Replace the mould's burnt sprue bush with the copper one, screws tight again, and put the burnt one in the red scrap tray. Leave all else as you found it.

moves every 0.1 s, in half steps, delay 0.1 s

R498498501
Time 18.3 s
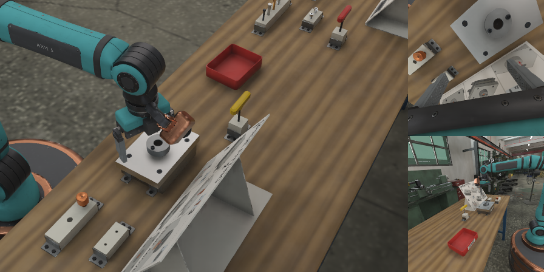C547 R471722444500600500582500558110

R503498505500504500500
R512496514500508500500
R534496533500520500500
R557496554500534500460
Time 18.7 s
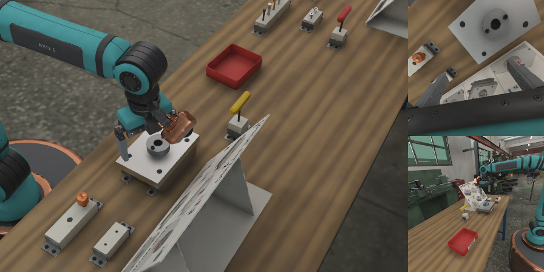C547 R472722445500600500583500556110

R581496576500548500460
R598496591500558500460
R607496602499564498476
R611496604499566498500
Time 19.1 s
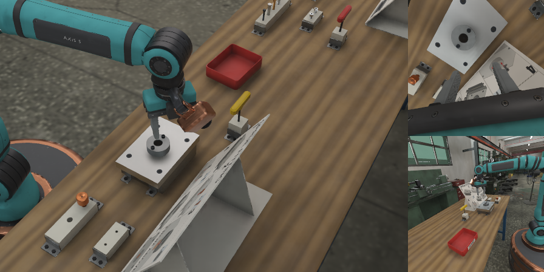C547 R487722458499600500596501529049

R612496606501566497500
R613494603502566499500
R613496603502566499500
R613496603502566499500
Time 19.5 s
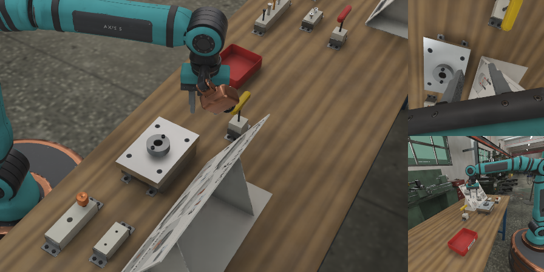C547 R507721477500600499599500489046

R601500596502562499500
R588504583502554499500
R564508561502540499500
R540510539502524499500
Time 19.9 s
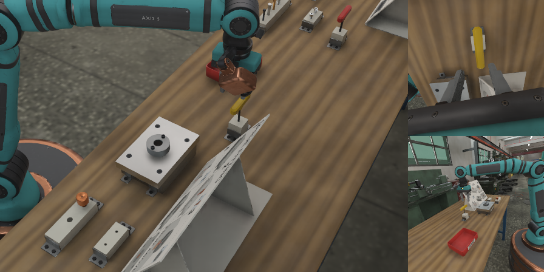C547 R523722491500600499591500458046

R518506520502512499500
hold
hold
hold
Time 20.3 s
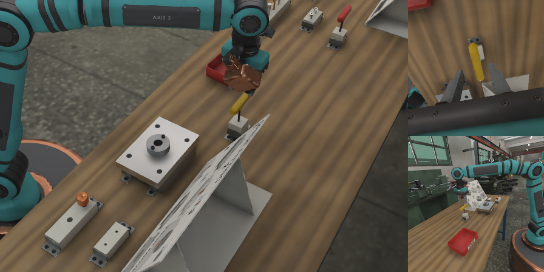C547 R528724496500600500585500448046

hold
hold
hold
R496494501
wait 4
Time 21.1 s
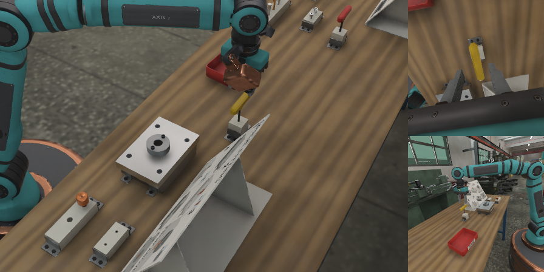C547 R528723496500600500585500448046

R496508501
R497522499
R498548501
R500570500
R498584501
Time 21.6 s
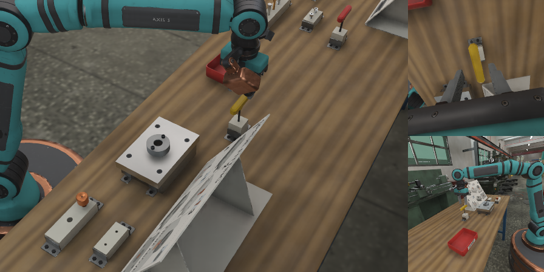C547 R528727496500600500585500448046

R497588499
R496574501499502498500
R497554499
R498532501
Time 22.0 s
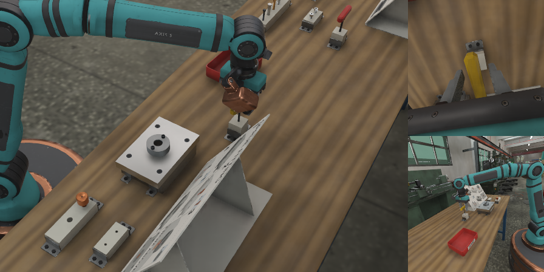C547 R529742496500600500585500447046

R498516501500500500500
hold
R496500501
R496498501500500500460
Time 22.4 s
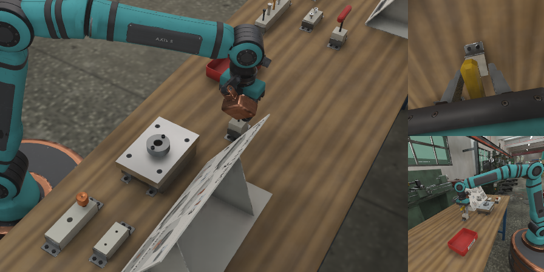C547 R529747496500600500585500447046

R497498499500500500460
R497498499500500500460
hold
hold
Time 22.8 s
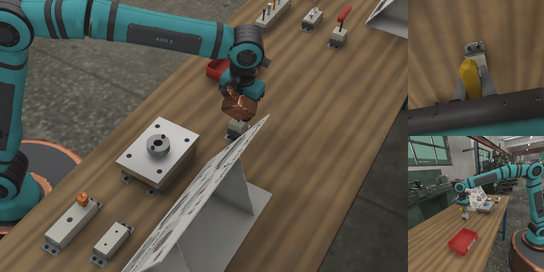C547 R528747496500600500585500447017

hold
R498488501
R498476501
R498454501
R496434501
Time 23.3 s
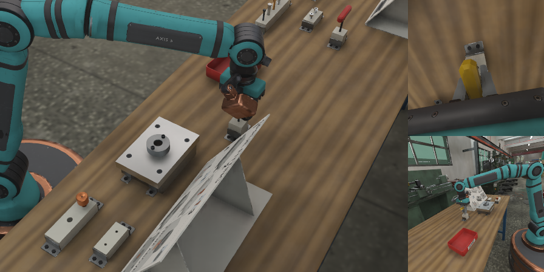C547 R529745496500600500585500447017

R494414499
R491404497500502500500
R473408484500506500500
R450420471500512500500
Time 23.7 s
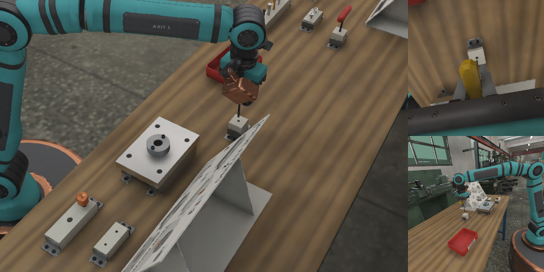C547 R528731496500600500585500447017

R419444453500520500500
R396462439500526500500
R380478430500528500500
R375482426498530501500
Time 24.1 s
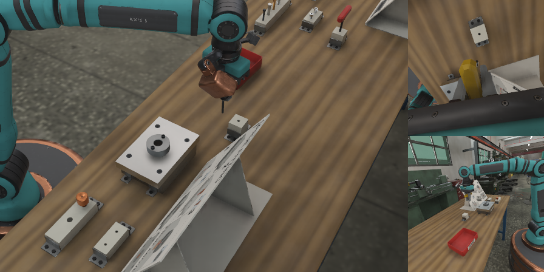C547 R514722487500600500577500437017

R375484426498530501500
R374484425498532501500
R374486425498532501500
R376486428498530501500
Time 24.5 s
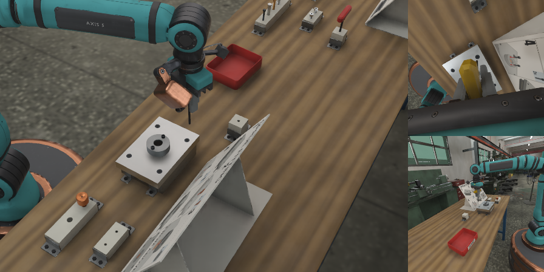C547 R493720474500600500564500423017

R393494439498526501500
R415500450498520501500
R445508467498514501500
R469510482
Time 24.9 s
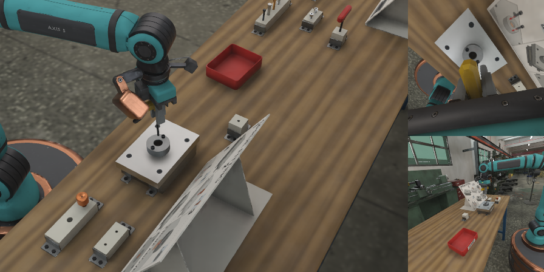C547 R475719464500600500552500415017

R486508493
hold
hold
hold
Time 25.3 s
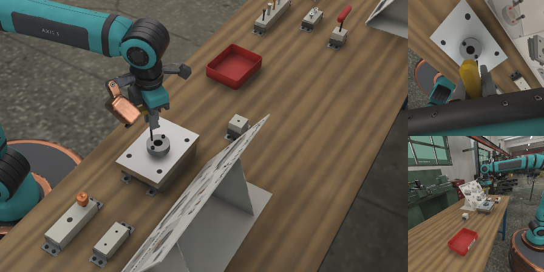C547 R473721462500600499550500414017

R498510504500498500500
R498522504500496500500
R498528504
R497524502
R497516502
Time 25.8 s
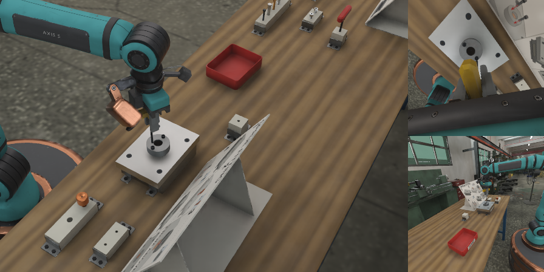C547 R473724462500600499552500414017

R498510501
R498510501
R497512499500496500500
R496508501500478500500
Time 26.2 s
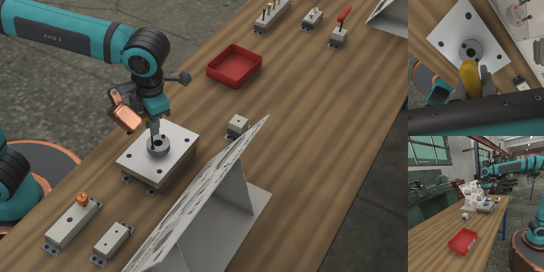C547 R473727463500600499552500414017

R496504501502454499500
R494500502502420499500
R494500502500392500500
R494500502500376500500
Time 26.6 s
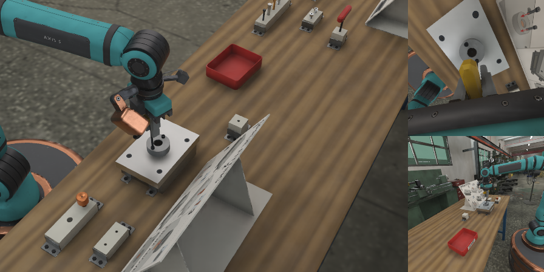C547 R472728463500600500570500429017

R494500502500370500500
R494500499500370500500
R494500499500368500500
R494500499500368500500
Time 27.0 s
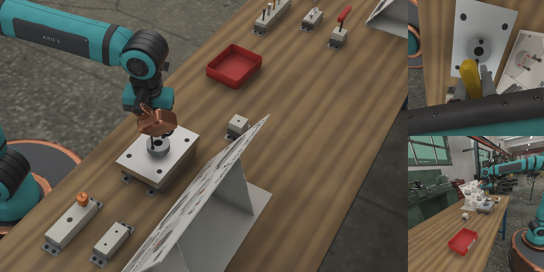C547 R472728463500600500600500497017

R494500499502368499500
R496500498502370499500
R496500498502370499500
R498500497500368500500
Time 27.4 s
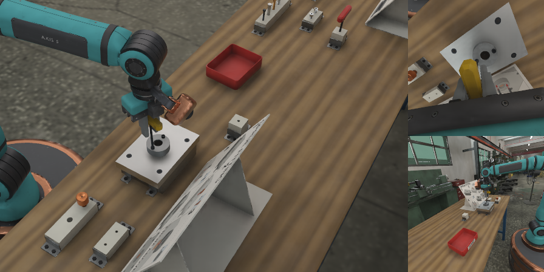C547 R471728462500600500572500570017

R498500497500368500500
R499500498500368500500
R499500498501370502500
R502500499501368502500
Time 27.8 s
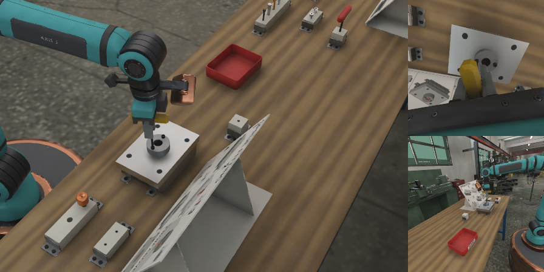C547 R471728461501600500501500600017

R502500499501368502500
R502500499500368500500
R501500502500370500500
R501500502500370500500
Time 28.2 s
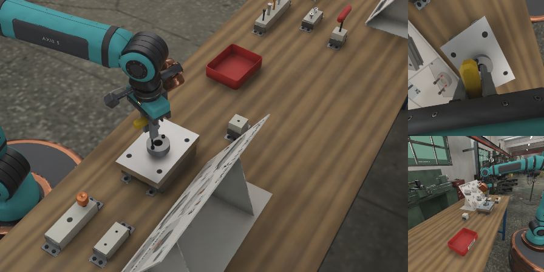C547 R472728461500600500437500577017

R501500502500368500500
R502500503500368500500
R502500503500368500500
R501500504500368500500
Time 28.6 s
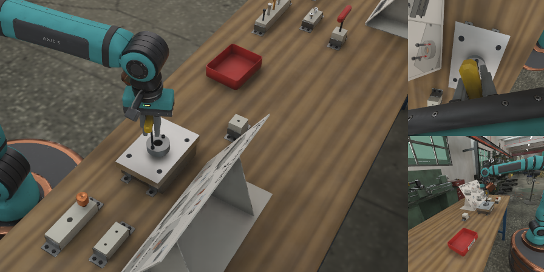C547 R472728461500600500400500499017

R501500504501372502500
R499500506500386500500
R499500506500406500500
R498500504500440500500
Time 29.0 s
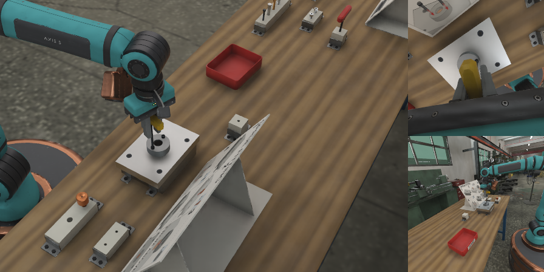C547 R473728461500600500428500430017

hold
hold
hold
hold
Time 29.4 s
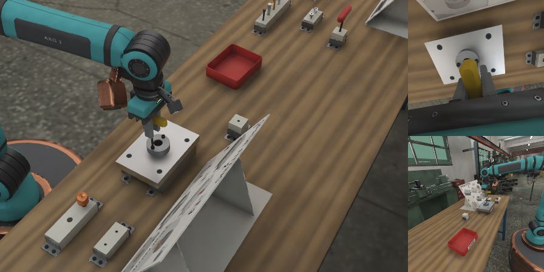C547 R473728462500600500449500414017

R497490502500504500500
R497482502500514500500
R497480499500552500500
R497486499502594499500
R498496497502624499500
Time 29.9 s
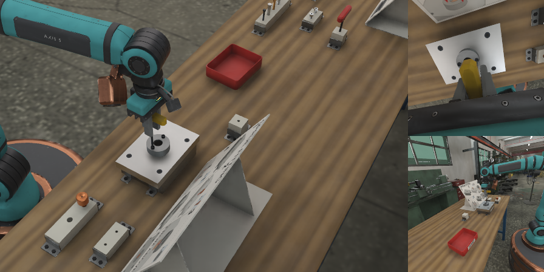C547 R473726462500600499441499420017

R496498498502634499500
R494498499500634500500
R494496499500636500500
R493498500500636500500
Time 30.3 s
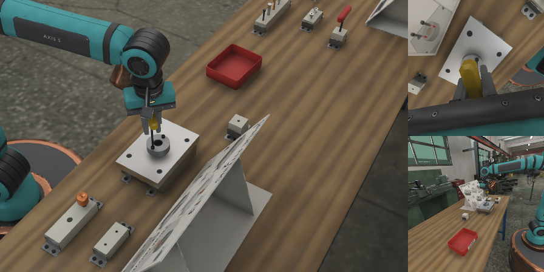C547 R473726461500600500401500484017

R493498500502636499500
R493498500502636499500
R494496502499636498500
R495498503499636498500
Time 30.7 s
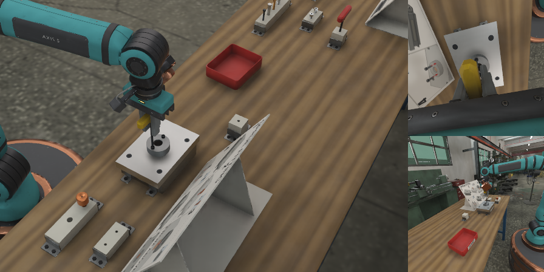C547 R472726461500600501415499553017

R495498503500636500500
R495498503500636500500
R495498503500636500500
R496498505499636498500
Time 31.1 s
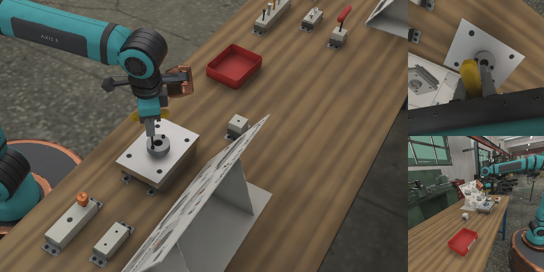C547 R472726461500600501493499600017

R496498505499636498500
R498498504500636500500
R499498503500636500500
R501498504500636500500
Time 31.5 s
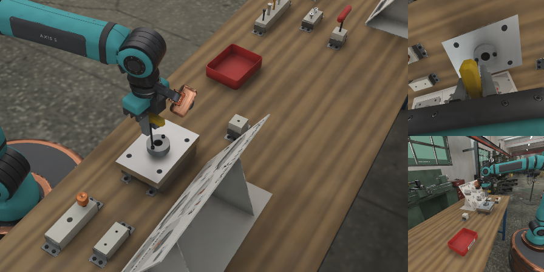C547 R471726462501600500568499573017

R501498504498630501500
R499498503498596501500
R498500501500558500500
R498506501500524500500
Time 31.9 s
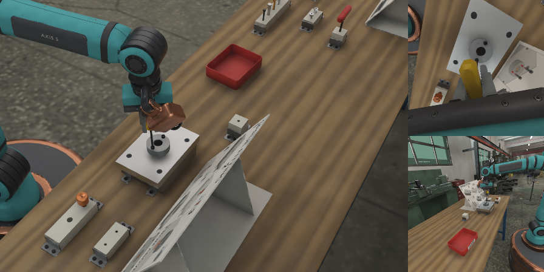C547 R472726463500600500600500505017

R496512501500504500500
R496510501500478500500
R496504501500452500500
R494500499501418502500
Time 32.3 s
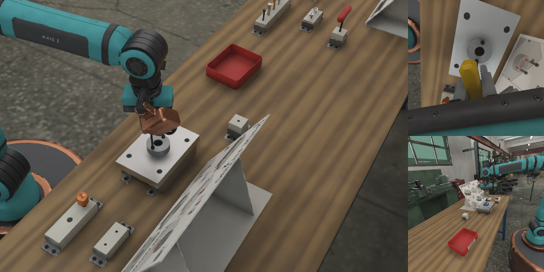C547 R472728463500600499600499498017

R496500498501390502500
R496500498501374502500
R496500498500368500500
R496500498500368500500
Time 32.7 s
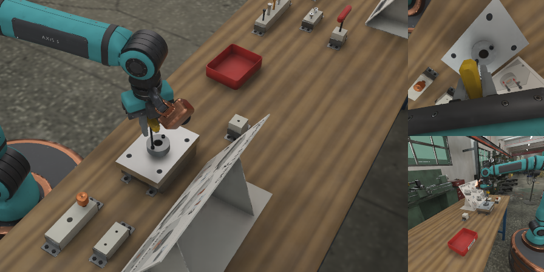C547 R472728462500600500585500553017

R498500497500368500500
R498500497502368499500
R498500497502366499500
R499500498502366499500
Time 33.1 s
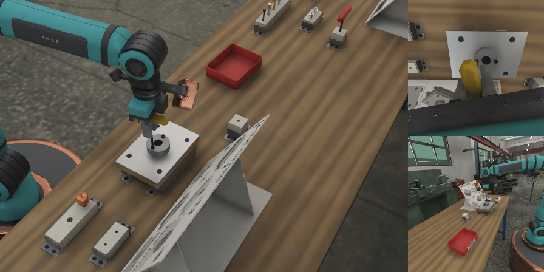C547 R471728462500600500522500598017

R501500497500366500500
R502500499498366501500
R502500499501364502500
R503500501500362500500
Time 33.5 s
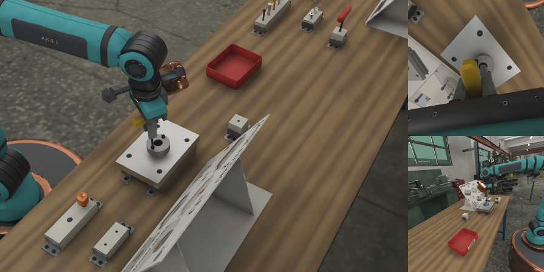C547 R472728461500600500453500588017

R501500502500362500500
R502500503500360500500
R502500503500360500500
R502500503501360502500
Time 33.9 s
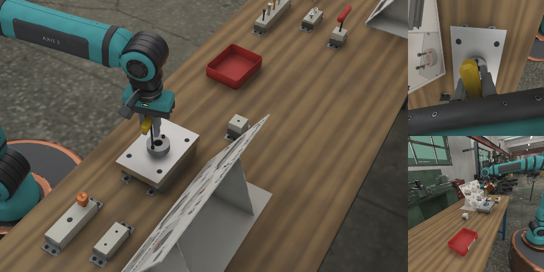C547 R472728461500600500401500516017

R501500504501360502500
R499500506500370500500
R499500506500388500500
R498500504500418500500
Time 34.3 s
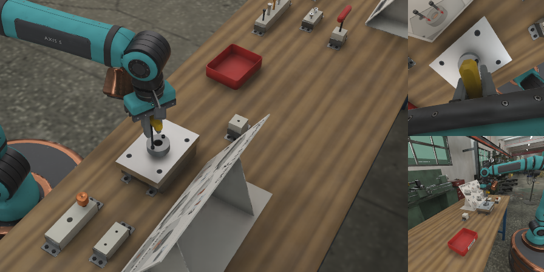C547 R473728461500600500422500438017

R498500504501454502500
hold
hold
hold
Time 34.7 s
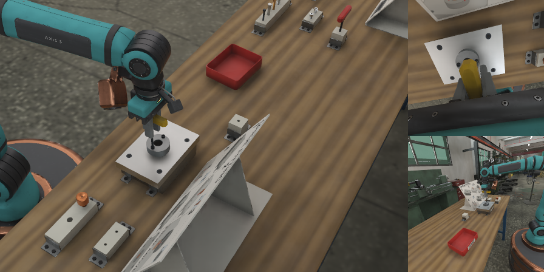C547 R473728462499600499449499414017

R497490502502502499500
R497482502502514499500
R496480501502552499500
R496486498500594500500
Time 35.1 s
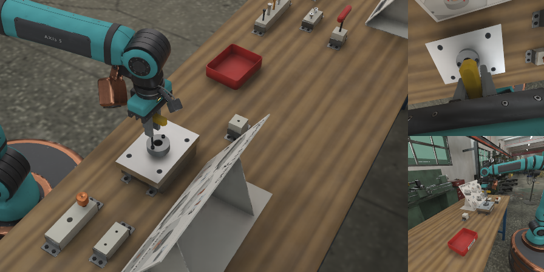C547 R473726462500600500445500417017

R498494497500622500500
R496498498500634500500
R494498499502636499500
R494498499502636499500
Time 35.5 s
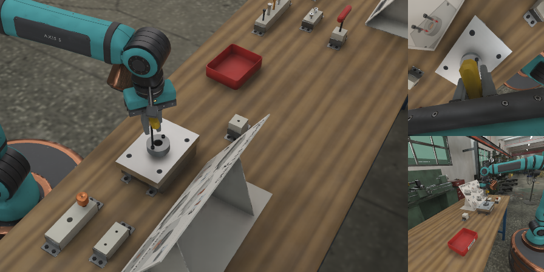C547 R473726461499600500403499474017

R494498499500636500500
R494498499500636500500
R494498502499636498500
R492496503499636498500
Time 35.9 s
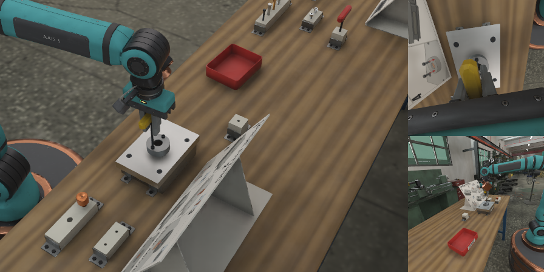C547 R472726461499600501415499553017

R492496503499636498500
R495498503500636500500
R495498503500636500500
R496498505500636500500
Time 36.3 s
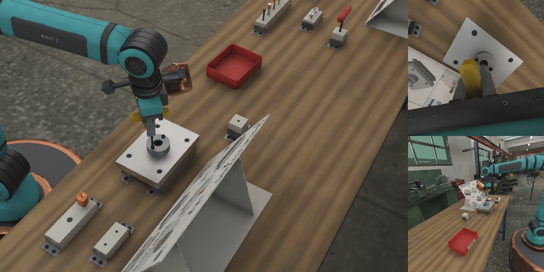C547 R472726461500600501482499598017

R496498505499636498500
R498498504499636498500
R498498504500638500500
R498498504500638500500
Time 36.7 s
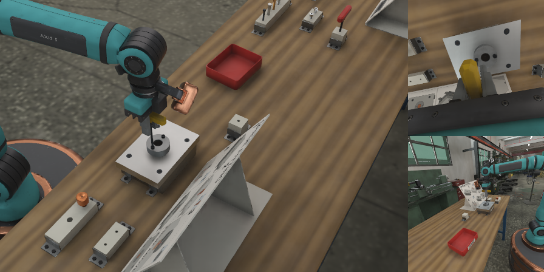C547 R471726462500600500552499585017

R499498503498636501500
R499498503498628501500
R499498503498596501500
R499500503500558500500
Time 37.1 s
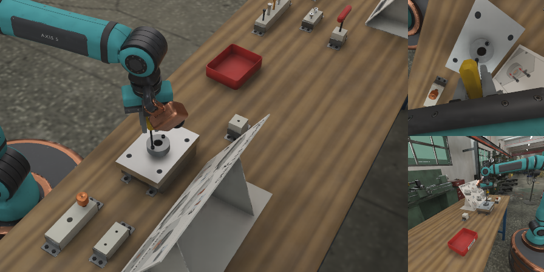C547 R472726462500600500598500520017

R498506501
R498512501500504500500
R497510499500478500500
R496504501500452500500
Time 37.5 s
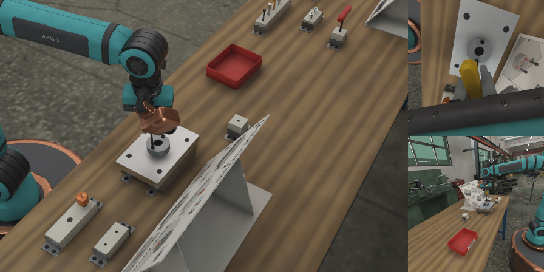C547 R472728463500600500600500496017

R494500499500418500500
R494500499500392500500
R495500496500374500500
R495500496500368500500
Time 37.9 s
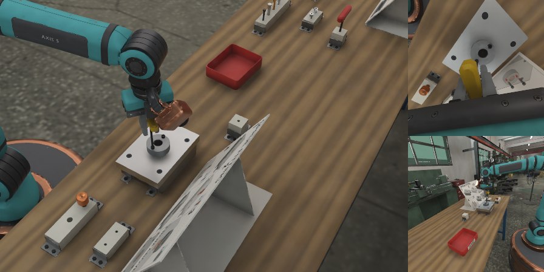C547 R472728462500600499593500535017

R496500498501368502500
R498500497500368500500
R498500497500368500500
R498500497500366500500
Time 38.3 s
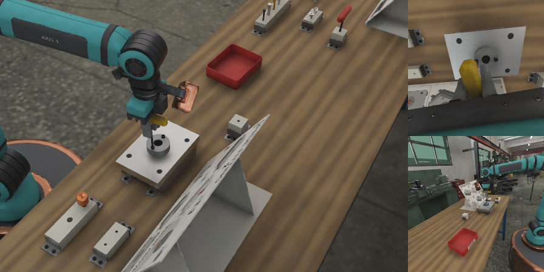C547 R471728462500600500531500595017

R501500497500366500500
R501500497500366500500
R502500499501366502500
R502500499500364500500
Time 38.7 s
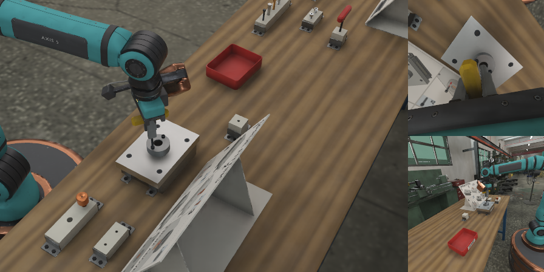C547 R472728461500600500453500588017

R503500501500362500500
R501500502500362500500
R501500502500362500500
R502500503500360500500
